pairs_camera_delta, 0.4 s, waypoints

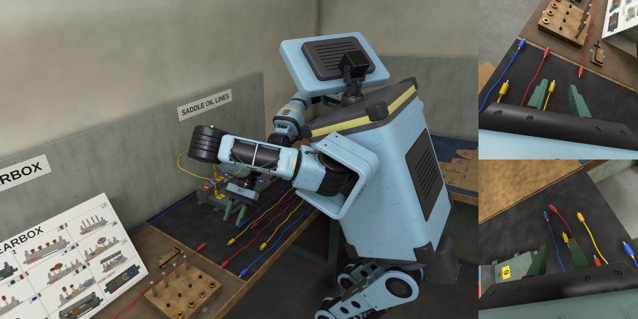R 257 21 1406, 48 43 77, 67 39 -63, 39. L -25 214 1097, -35 93 -13, -86 -26 45, 40. Base. Camera 760, -8 -90 -44

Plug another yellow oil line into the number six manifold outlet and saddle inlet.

R: position x=+34 y=+34 z=+40 rotation rx=+4.4 ry=-1.0 rz=-15.4 | L: position x=+1 y=+40 z=+5 rotation rx=-12.7 ry=+5.9 rz=+4.9 | base forward=+0 left=+0 turn_left=+0.0
